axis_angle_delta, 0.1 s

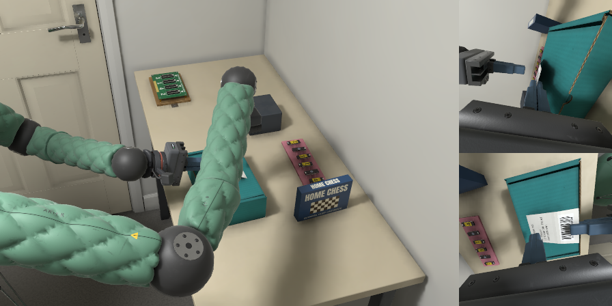R 852 -57 144, 0 0 -100, -99 12 0, 0. L 769 -44 122, 96 -12 -26, -26 3 -97, 0. Base. Camera 400 -947 944, 34 70 -63, 90 -43 0

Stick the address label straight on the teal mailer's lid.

right position: 0.0 0.0 -1.5
left position: -0.2 0.1 -1.1; gripper: 0.0
base: 0.0 0.0 0.0
